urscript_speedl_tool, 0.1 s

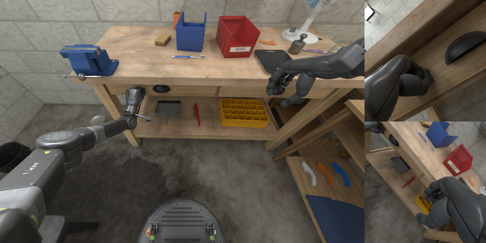R 273 265 281, -1 100 0, -31 0 95, 35, tips 15 22 124, 21 72 125, 4 72 125, -12 72 121, -28 75 109. L -236 528 609, 10 39 92, -5 92 -38, 0, tips 34 -64 101, 21 -42 63, 5 -40 64, -10 -38 59, -22 -37 54. Base. Head 0 46. Camera 1270, 0 81 59, 100 0 0

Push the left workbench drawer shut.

speedl(in_tool([0.000, 0.000, 0.000, 0.00, 0.00, 0.00]), a=5) # right
rq_move(163) # right
set_thumb([0.000, 0.000, 0.000]) # right
set_index([0.000, 0.000, 0.000]) # right
set_middle([0.000, 0.000, 0.000]) # right
set_ring([0.000, 0.000, 0.000]) # right
set_little([0.000, 0.000, 0.000]) # right
speedl(in_tool([-0.002, -0.001, 0.018, 0.00, 0.00, 0.00]), a=5) # left
rq_move(255) # left
set_thumb([0.006, -0.019, -0.013]) # left
set_index([0.000, 0.000, 0.000]) # left
set_middle([0.000, 0.000, 0.000]) # left
set_ring([0.000, 0.000, 0.000]) # left
set_little([0.000, 0.000, 0.000]) # left
set_base([0.000, 0.000, 0.00])
set_head([0.00, 0.00])
